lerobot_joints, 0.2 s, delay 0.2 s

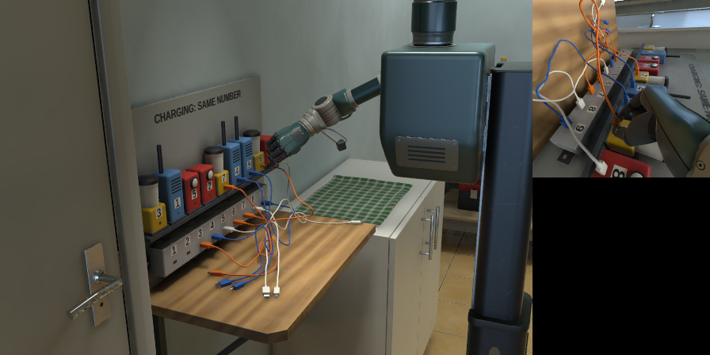R joints 97 80 -124 90 163 -33 -152, 555 -365 183, 74 3 -67, -4 100 0, 0, tips 15 37 125, 16 59 126, 7 46 63, -10 43 55, -22 42 51. Torso joints 823. Base. Camera -146 1043 625, 43 -85 -29, -90 -44 -3
{"j1.pos": 97.2, "j2.pos": 79.8, "j3.pos": -124.0, "j4.pos": 90.0, "j5.pos": 162.6, "j6.pos": -33.2, "j7.pos": -152.4, "grip.pos": 0, "thumb_x.pos": 14.5, "thumb_y.pos": 37.0, "thumb_z.pos": 124.7, "index_x.pos": 15.7, "index_y.pos": 58.7, "index_z.pos": 125.6, "middle_x.pos": 6.9, "middle_y.pos": 45.7, "middle_z.pos": 62.6, "ring_x.pos": -9.9, "ring_y.pos": 43.4, "ring_z.pos": 55.2, "little_x.pos": -22.3, "little_y.pos": 42.4, "little_z.pos": 50.8, "t1.pos": 822.8, "forward.pos": 0.0, "left.pos": 0.0, "turn_left.pos": 0.0}

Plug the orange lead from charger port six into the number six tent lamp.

{"j1.pos": 96.8, "j2.pos": 79.0, "j3.pos": -123.7, "j4.pos": 89.2, "j5.pos": 163.1, "j6.pos": -33.3, "j7.pos": -152.6, "grip.pos": 0, "thumb_x.pos": 15.6, "thumb_y.pos": 51.2, "thumb_z.pos": 119.7, "index_x.pos": 17.7, "index_y.pos": 44.8, "index_z.pos": 120.6, "middle_x.pos": 6.9, "middle_y.pos": 45.7, "middle_z.pos": 62.7, "ring_x.pos": -10.1, "ring_y.pos": 42.8, "ring_z.pos": 55.8, "little_x.pos": -22.0, "little_y.pos": 42.4, "little_z.pos": 51.0, "t1.pos": 822.8, "forward.pos": 0.1, "left.pos": -0.1, "turn_left.pos": 0.0}
